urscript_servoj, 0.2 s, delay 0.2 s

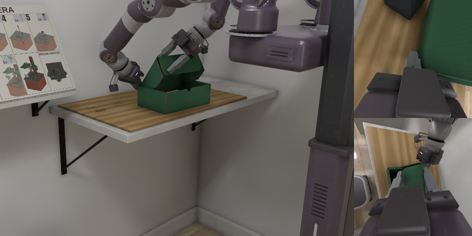R joints -25 19 61 80 -38 -30 -33, 475 76 178, 47 55 -69, 83 -2 55, 53. L joints 5 87 9 39 -126 -61 53, 596 78 63, 3 -70 -71, -100 -4 -1, 0. Torso joints 859. Base. Camera -562 1142 434, 65 -70 -29, -73 -68 3
servoj([-0.4304, 0.3334, 1.0627, 1.3998, -0.6690, -0.5150, -0.5727]) # right
rq_move(111) # right
servoj([0.0863, 1.5145, 0.1580, 0.6878, -2.2051, -1.0621, 0.9191]) # left
rq_move(255) # left
set_torso([0.859])
set_base([0.000, 0.000, 0.0000])

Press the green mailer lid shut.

servoj([-0.5728, 0.2663, 1.2910, 1.2936, -0.0632, -0.5782, -1.0917]) # right
rq_move(138) # right
servoj([0.0865, 1.5115, 0.1605, 0.6912, -2.2040, -1.0610, 0.9174]) # left
set_base([0.000, 0.000, 0.0002])
